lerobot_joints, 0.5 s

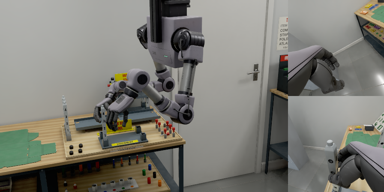R joints -24 -3 126 25 -55 19, 376 -163 1026, 17 61 -77, 97 -22 3, 27, tips 16 25 124, 22 68 125, 5 68 125, -12 42 59, -27 39 53. L joints 13 12 127 11 -102 7, 480 310 1185, 0 0 -100, -100 0 0, 38, tips 15 -21 124, 23 -73 125, 5 -73 125, -13 -74 122, -34 -74 109. Torso joints 661. Base. Camera 978 1534 1738, -43 -85 -31, -88 47 -4
{"right_j1.pos": -24.1, "right_j2.pos": -2.6, "right_j3.pos": 126.3, "right_j4.pos": 24.6, "right_j5.pos": -55.5, "right_j6.pos": 18.7, "right_grip.pos": 28, "right_thumb_x.pos": 15.6, "right_thumb_y.pos": 25.3, "right_thumb_z.pos": 124.2, "right_index_x.pos": 22.3, "right_index_y.pos": 67.6, "right_index_z.pos": 125.5, "right_middle_x.pos": 5.0, "right_middle_y.pos": 67.5, "right_middle_z.pos": 125.0, "right_ring_x.pos": -11.7, "right_ring_y.pos": 42.2, "right_ring_z.pos": 58.8, "right_little_x.pos": -27.4, "right_little_y.pos": 38.7, "right_little_z.pos": 53.0, "left_j1.pos": 13.1, "left_j2.pos": 12.2, "left_j3.pos": 126.6, "left_j4.pos": 11.1, "left_j5.pos": -102.0, "left_j6.pos": 7.2, "left_grip.pos": 39, "left_thumb_x.pos": 15.4, "left_thumb_y.pos": -20.6, "left_thumb_z.pos": 124.2, "left_index_x.pos": 22.8, "left_index_y.pos": -73.1, "left_index_z.pos": 125.3, "left_middle_x.pos": 5.0, "left_middle_y.pos": -73.0, "left_middle_z.pos": 125.3, "left_ring_x.pos": -13.2, "left_ring_y.pos": -73.8, "left_ring_z.pos": 121.8, "left_little_x.pos": -33.8, "left_little_y.pos": -74.4, "left_little_z.pos": 109.2, "t1.pos": 660.7, "forward.pos": 0.0, "left.pos": 0.0, "turn_left.pos": 0.0}

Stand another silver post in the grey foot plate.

{"right_j1.pos": -25.3, "right_j2.pos": 2.1, "right_j3.pos": 126.8, "right_j4.pos": 26.8, "right_j5.pos": -53.7, "right_j6.pos": 21.4, "right_grip.pos": 39, "right_thumb_x.pos": 15.2, "right_thumb_y.pos": 21.4, "right_thumb_z.pos": 124.1, "right_index_x.pos": 22.4, "right_index_y.pos": 73.3, "right_index_z.pos": 125.5, "right_middle_x.pos": 5.0, "right_middle_y.pos": 73.4, "right_middle_z.pos": 125.0, "right_ring_x.pos": -11.5, "right_ring_y.pos": 39.7, "right_ring_z.pos": 65.9, "right_little_x.pos": -27.2, "right_little_y.pos": 37.8, "right_little_z.pos": 59.1, "left_j1.pos": 13.1, "left_j2.pos": 12.1, "left_j3.pos": 126.6, "left_j4.pos": 11.1, "left_j5.pos": -102.0, "left_j6.pos": 7.1, "left_grip.pos": 39, "left_thumb_x.pos": 15.4, "left_thumb_y.pos": -20.0, "left_thumb_z.pos": 124.4, "left_index_x.pos": 22.8, "left_index_y.pos": -73.0, "left_index_z.pos": 125.4, "left_middle_x.pos": 5.0, "left_middle_y.pos": -73.1, "left_middle_z.pos": 125.3, "left_ring_x.pos": -13.6, "left_ring_y.pos": -74.1, "left_ring_z.pos": 121.7, "left_little_x.pos": -33.8, "left_little_y.pos": -74.2, "left_little_z.pos": 109.2, "t1.pos": 660.7, "forward.pos": -0.1, "left.pos": -0.1, "turn_left.pos": 0.0}
